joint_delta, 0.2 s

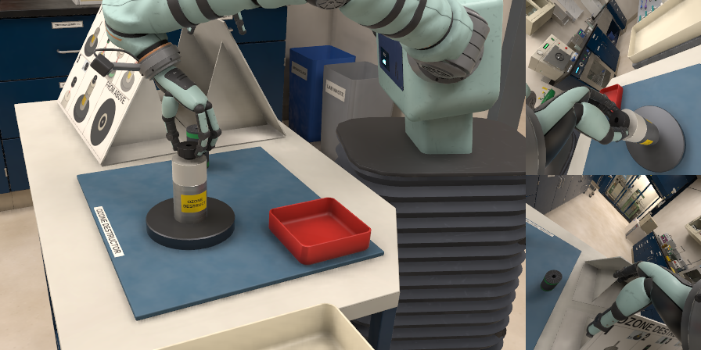R joints 132 41 -87 104 -122 96 -116, 469 31 1113, 0 0 -100, 100 0 0, 81, tips 13 -10 103, 18 89 104, 3 90 105. L joints 121 61 -124 73 -109 137 -58, 507 361 1007, 0 0 -100, 89 -46 0, 26, tips 13 -20 104, 18 -59 106, 4 -58 105. Torso joints 207. Base. Camera 456 1151 1341, -7 -90 -43, -100 6 3

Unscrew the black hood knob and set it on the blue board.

R500501500501500500500500 L453503531402567565642485t501480494i499515496m500506498 B500500500
